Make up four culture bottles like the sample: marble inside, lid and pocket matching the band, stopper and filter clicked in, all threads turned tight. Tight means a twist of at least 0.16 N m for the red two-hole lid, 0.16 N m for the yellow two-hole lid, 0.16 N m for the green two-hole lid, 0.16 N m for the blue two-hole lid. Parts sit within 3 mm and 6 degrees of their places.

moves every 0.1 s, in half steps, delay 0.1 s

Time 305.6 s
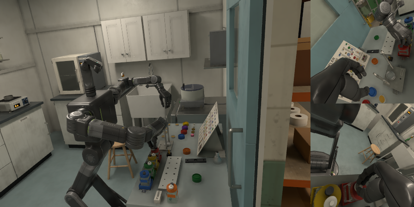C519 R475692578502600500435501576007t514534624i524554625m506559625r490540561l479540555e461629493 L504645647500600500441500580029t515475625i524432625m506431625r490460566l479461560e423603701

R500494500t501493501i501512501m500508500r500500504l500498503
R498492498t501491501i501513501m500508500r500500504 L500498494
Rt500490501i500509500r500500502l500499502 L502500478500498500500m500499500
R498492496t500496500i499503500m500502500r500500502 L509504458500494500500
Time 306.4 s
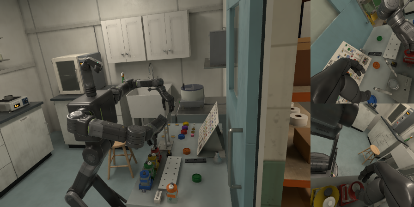C519 R475686577501600500436500576027t515526624i524567626m506568625r490540566l479539559e461627492 L509649631499600500435500576047t515484625i524422625m506422625r490460566l479461560e433607699

R484472404500536500500e462472389 L523536362500482498500
R478476380500546500500e441472367 L515536362500480498500
R475480365500552502500e421474360 L507536364500480500500
R475478363500554502500e403472364 L501536364500480500500
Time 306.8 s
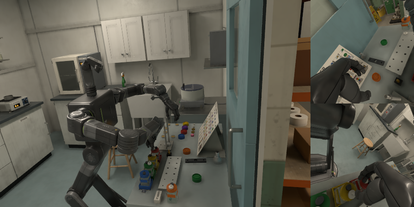C519 R473681557501600500458500591027t515526624i524567626m506568625r490540566l478539559e454622472 L514657604500600500426500567047t515484625i524422625m506422625r490460566l479461560e454616689

R475478365500552500500e390472378 L495534366500480498500
R477480365500552500500e376472387 L491536366500480498500
R477480365500552500500 L483536368500480498500
R477480363500554502500 L477538365500480500500e567544373
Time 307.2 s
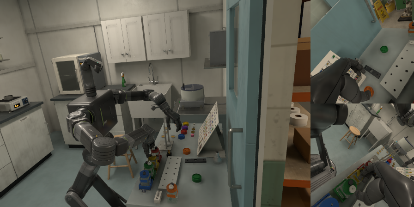C519 R468677530501600500493500600027t515526624i524567626m506568625r490540566l478539559e433616447 L513664577500600500417500556047t515484625i524422625m506422625r490460566l479461560e472626671

R475478363500554502500 L475536365500480500500e555540367
R475478363500554500500 L475536365500480498500e543538359
R477478363498552500500 L473538365500482498500e531534355
R477480365498552500500 L473538367500482500500e517530354
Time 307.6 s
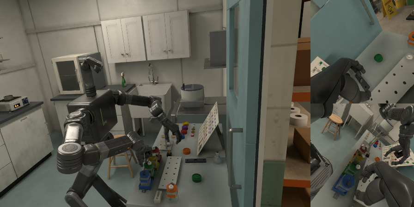C519 R464673503501600501530499595027t515526624i524567626m506568625r490540566l478539559e404612432 L509672550500600500410500544047t515484625i524422625m506422625r490460566l479461560e484634644

R477480367500552502500 L475536369498482500500e503526354
R477478367500554500500 L475538371498480500500e489524354
R477478367498554500500 L473548373500482498500e475524357
R477478369498552500500 L476558381500484498500e463524367
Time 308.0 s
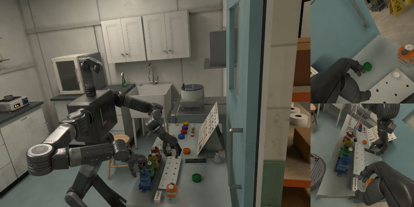C519 R459670476501600501563499578027t515526624i524567626m506568625r490540566l478539559e377609430 L504680523499600500405499532047t515484625i524422625m506422625r490460566l479461560e486640615

R479480374498550502500 L480578404498486500500e464514393
R480480380500548502500 L485596430498490500500e466514419
R484482406500538500500 L493588462498494498500e471518451
R489486436498528500500 L498566486
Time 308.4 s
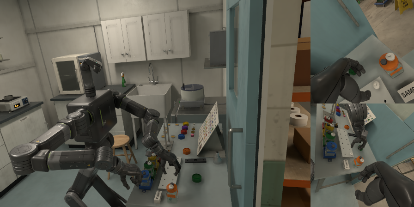C519 R455666450500600501585499552027t515526624i524567626m506568625r490540566l478539559e361608433 L500697505500600500403500524047t515484625i524422625m506422625r490460566l479461560e479643592

R495492468 L502536500
hold
R500498502500500500500
hold
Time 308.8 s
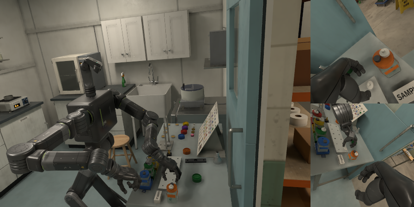C519 R454665444500600500590500545027t515526624i524567626m506568625r490540566l478539559e357608434 L501703504500600500403501523047t515484625i524422625m506422625r490460566l479461560e476646590

hold
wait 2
R502498506 L500498506
R502498508 L500498508
hold
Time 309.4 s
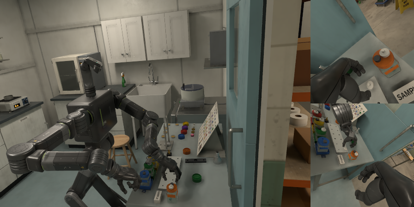C519 R454665444500600500590500544027t515526624i524567626m506568625r490540566l478539559e357608434 L501703504500600500403501523047t515484625i524422625m506422625r490460566l479461560e476646590

hold
hold
L498512500t500495500i500504500m500504500
L498528500500500502500t500494500i500505500m500505500
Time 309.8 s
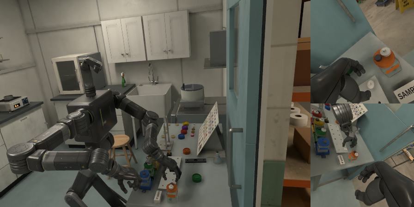C519 R454665445500600500590500545027t515526624i524567626m506568625r490540566l478539559e357608434 L501703505500600500403501523047t515484625i524422625m506422625r490460566l479461560e476646591

L498538500t500494500i500505500m500505500
R500498502 L500536500t500494500i500505500m500505500
L498530500t500495500i500505500m500505500
L498520502t500495500i500505500m500505500
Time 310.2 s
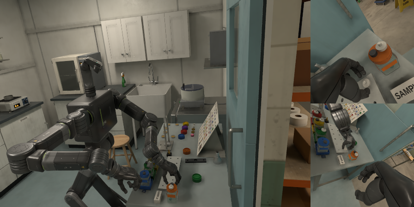C519 R454665444500600500590500544027t515526624i524567626m506568625r490540566l478539559e357608434 L500711504499600500403499523033t515477625i524429625m506429625r490460566l479461560e474649590

L500508502t500494500i500505500m500505500
Lt500494500i500505500m500505500
Lt500494499i500505500m500505500
Lt500493499i500505500m500505500
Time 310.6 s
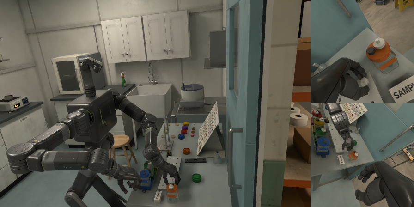C519 R454665445500600500590499544027t515526624i524567626m506568625r490540566l478539559e357608434 L500712504500600500403500523022t515472625i524435626m506435625r490460566l479461560e473650589

Lt500498499i500506500m500501500
Lt500496499i499502499m500502499
Lt501490497i499503498m500504498r500499499l500500498
Lt502485496i499504498m500506498r500500497
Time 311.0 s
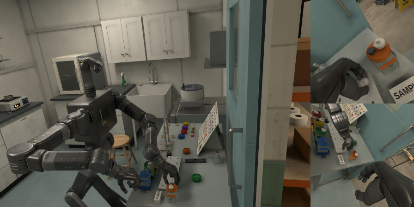C519 R454665444500600500590500544027t515526624i524567626m506568625r490540566l478539559e357608434 L500713504500600500403500523020t514472625i524438626m506436625r490460566l479461560e473650589

Lt502485496i499505499m500506498l501500497
L500498502t501488497m500505498r500500497
L500494502t501495499i499502499m500502499r500500497l501500498
L500484502l500500498
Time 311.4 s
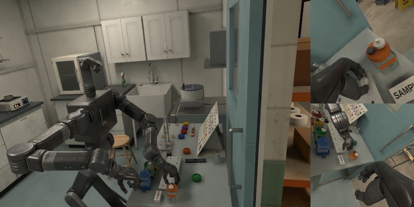C519 R454665445500600500590500544027t515526624i524567626m506568625r490540566l478539559e357608434 L500713504500600500403500523018t515470624i524437626m506436625r491460562l479461557e473650589

L500472502r499499497l500500498
L494450504500498500500t500495499m500503499l500499498e516476500
L482422508500494500500
L460408517500490500500
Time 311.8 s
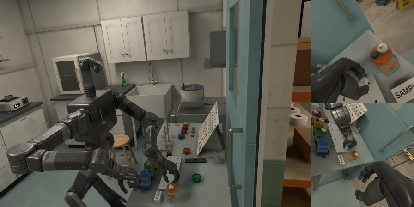C519 R454665445500600500590500544027t515526624i524567626m506568625r490540566l478539559e357608434 L500706504500600500403500522019t515470625i524436625m506436625r490459559l479460554e475648590

L431412529500486500500
L407430538502480500500e504490496
L393448542502476500500e502484486
L389464544502476500500e492494478
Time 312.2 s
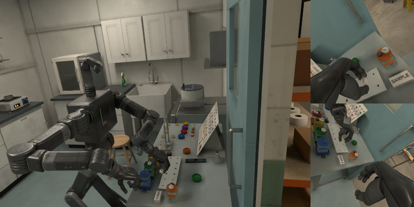C519 R454665445500600500590500544027t515526624i524567626m506568625r490540566l478539559e357608434 L485690510500600500401500511019t515470625i524437625m506436625r490459559l479460554e477645591

L393474542502478502500e487500474
L411486534500480502500e489496472
L439502525500486500500e496484476
L466508515502492500500e500484482
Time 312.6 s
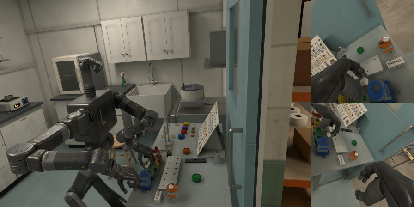C519 R454665444500600500590500544027t515526624i524567626m506568625r490540566l478539559e357608434 L466686517500600499400500497019t515470625i524437625m506436625r490459559l479460554e476644588

L486506508e500490490
Le498496494
hold
hold
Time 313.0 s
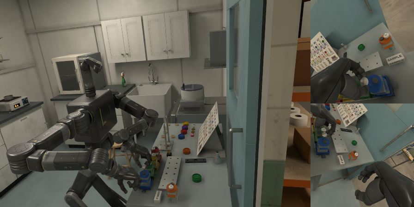C519 R454665445500600500590499544027t515526624i524567626m506568625r490540566l478539559e357608434 L463687518500600500400500495019t515470625i524437625m506436625r490459559l479460554e477641586

hold
hold
L498508502
L494518504498500502500
L494522504
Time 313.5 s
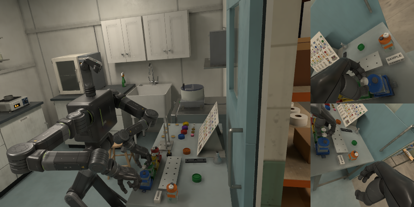C519 R454665445500600500590500544027t515526624i524567626m506568625r490540566l478539559e357608434 L463688518500600500400500495019t515470625i524437625m506436625r490459559l479460554e476642586

L498516502
L502510502
L500508502
L500508502
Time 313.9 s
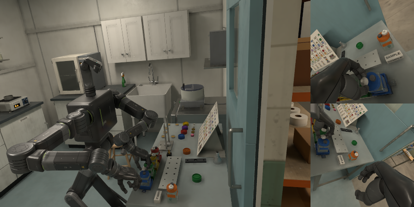C519 R454665445500600500590500544027t515526624i524567626m506568625r490540566l478539559e357608434 L462691518499600500400499495019t515470625i524437625m506436625r490459559l479460554e476644587

L500506502
hold
L500500502
hold
hold
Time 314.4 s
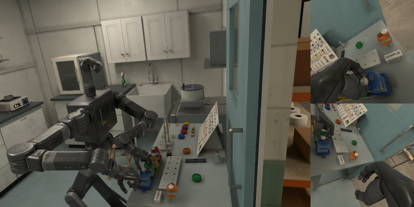C519 R454665445500600500590500544027t515526624i524567626m506568625r490540566l478539559e357608434 L462693518499600500400499495019t515470625i524437625m506436625r490459559l479460554e475644587

L500502502t500497499i500501500m500502499
L500504502t500501500i500501500m500501500
Li500499500m500499500
Lt500502500i500498500m500498500
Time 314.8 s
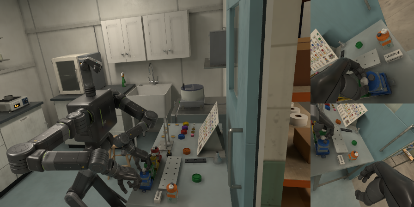C519 R454665445500600500590500544027t515526624i524567626m506568625r490540566l478539559e357608434 L462693518499600500400499495020t515471625i524436625m506436625r490459559l479460554e475645587

L500496502t500502500i500497500m500497500
L500494502t500503500i500497500m500497500
L502484502t500504500i500497500m500497500r500500501l500500501
L504476502t500503500r500500503l500501502
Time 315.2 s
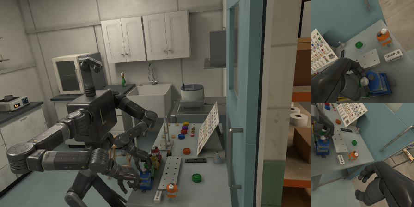C519 R454665445500600500590499544027t515526624i524567626m506568625r490540566l478539559e357608434 L462693518499600500400499495025t515473625i524433625m506433625r490459559l479460554e475645587

L504480502t500501500r500500504l501502503
Ll501502503
Lr500500502
L500498502r500500502l500500502
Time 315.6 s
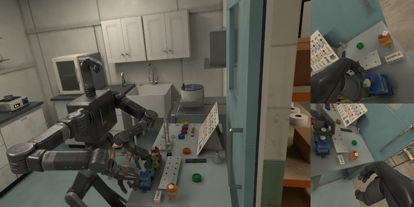C519 R454665445500600500590500544027t515526624i524567626m506568625r490540566l478539559e357608434 L463690518499600500400499495029t515476625i524431625m507431625r490459563l479462557e476643587

Lr500500502
L500500502t500494500i500505500m500505500r500500502l500499502
L500502502
Lt500494500i500505500m500505500
Lt500495500i500505500m500505500
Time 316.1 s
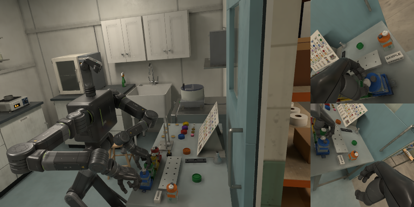C519 R454665445500600500590499544027t515526624i524567626m506568625r490540566l478539559e357608434 L463690518499600500400499495020t515471625i524436625m506435625r490459566l479461560e476643587

Lt500495500i500505500m500505500
Lt500495500i500505500m500505500
Lt500495500i500505500m500506500
Lt500495500i500505500m500505500
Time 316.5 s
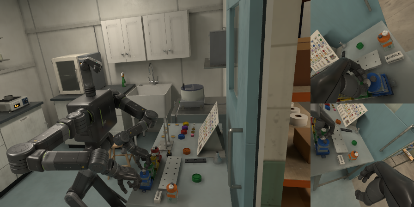C519 R454665445500600500590499544027t515526624i524567626m506568625r490540566l478539559e357608434 L463690518499600500400499495009t515465625i524441625m506441626r490459566l479461560e476644587

L500502502t500495500i500505500m500506500
L500506502t500499500i500506500m500506500
L500512502t500497498i499501499m500501499
L498518504t501491496i499502498m500502498r500500499l500500498
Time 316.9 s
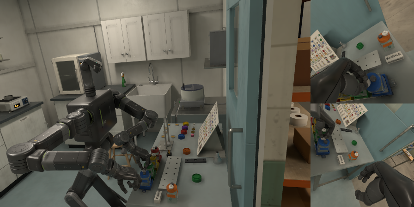C519 R454665445500600500590499544027t515526624i524567626m506568625r490540566l478539559e357608434 L463690518500600499400500495001t515463625i524447626m507448626r490459566l479461560e476644587

L498524504t502484494i499502498m499502498r500500497
L498532506t502484495i499505498m499504498l501500497
L498536508t501489497i499504499m500503499r500500497
Lt501492498i499502500m500501500r500500497l501499498
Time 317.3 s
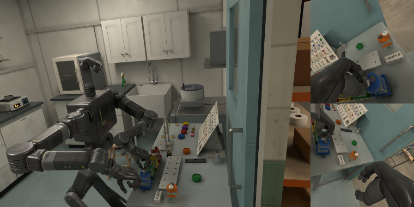C519 R454665445501600500590499544027t515526624i524567626m506568625r490540566l478539559e357608434 L463691518501600498400501495000t515462624i524446625m506448624r490459563l479461557e475644587

Ll500500498
hold
hold
L500518506t501493498r500499499l500499499
L500502504t501500499i500496500m501494501r500499501l500500501
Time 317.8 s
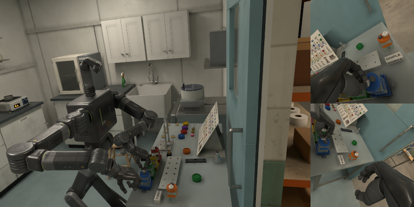C519 R454665445500600500590499544027t515526624i524567626m506568625r490540566l478539559e358608434 L463691518501600498400501495000t514462624i523446625m506448624r490460561l479461555e475644587

L500498504t501514501i501484501m501482502r500500503l500500503
L502496504t500523501i501478501m500479501r500501505l500501504
Lt500522500i501478500m500479500r500501505l501501504
L500492502i499487499m500485499r500500502l500500502
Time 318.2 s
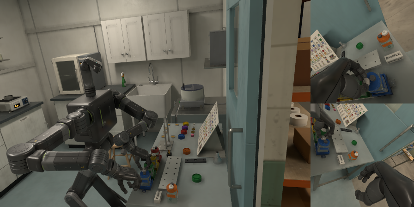C519 R454665444500600501590499544027t515526624i524567626m506568625r490540566l478539559e357608434 L463691518499600500400499495024t515472625i524433626m507433626r490460563l478461557e475644587

L500478502m500493500r500500501
L500456504i500499500e516458488
L496430522t500501500e536410489
L489412544m500501500l501500500e546380499
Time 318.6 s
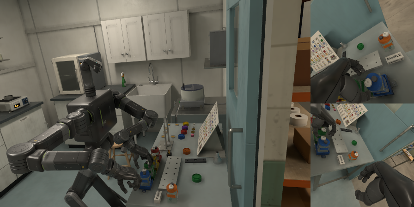C519 R454665445500600500590499544027t515526624i524567626m506568625r490540566l478539559e357608434 L463687519499600500400499495050t515485624i523420625m506420625r490460566l478461559e477642586

L481416572e542376513
L476430588e533396527
L478452580e522422524
L485468558e512446516
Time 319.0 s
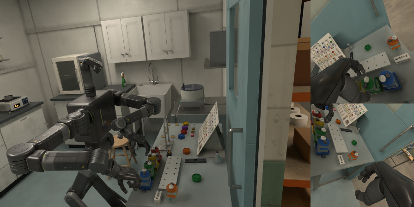C519 R454665444500600500590499544027t515526624i524567626m506568625r490540566l478539559e357608434 L459671530500600499400500495050t515486624i524421625m506421625r490460566l479461559e485619589

L491484530
hold
L500498504
hold
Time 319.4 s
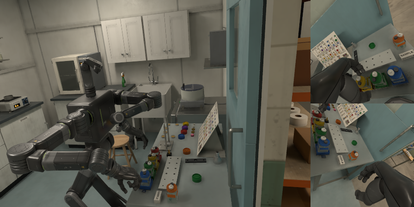C519 R454665445500600500590499544027t515526624i524567626m506568625r490540566l478539559e357608434 L457667538499600499400499495050t515486624i524421625m506421625r490460566l479461559e487612592

hold
hold
hold
hold
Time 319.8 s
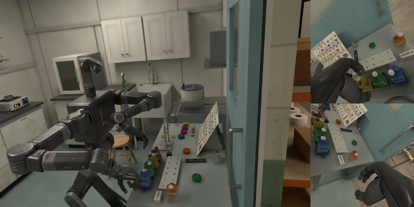C519 R454665445500600500590499544027t515526624i524567626m506568625r490540566l478539559e357608434 L457667538499600500400499495050t515486624i524421625m506421625r490460566l479461559e487612592

hold
hold
hold
hold
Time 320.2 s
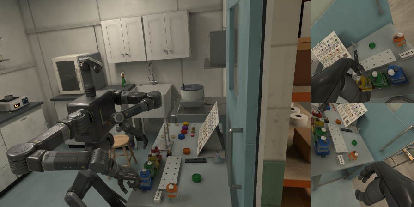C519 R454665444500600500590499544027t515526624i524567626m506568625r490540566l478539559e357608434 L457667538499600500400499495050t515486624i524421625m506421625r490460566l479461559e487612592

done
